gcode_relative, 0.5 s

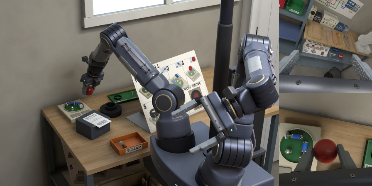R 175 -776 101, 8 -42 -90, -96 -28 4, 49. L 347 332 520, 84 -29 -45, -10 -91 40, 110. Base. Camera 942 1181 1172, -42 -78 -46, -88 48 0

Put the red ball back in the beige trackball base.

T1 G91 G1 X76.6 Y5.4 Z-3.9 A-0.1 B-1.4 C4.0 S38.8
T2 G91 G1 X0.3 Y-0.1 Z-0.1
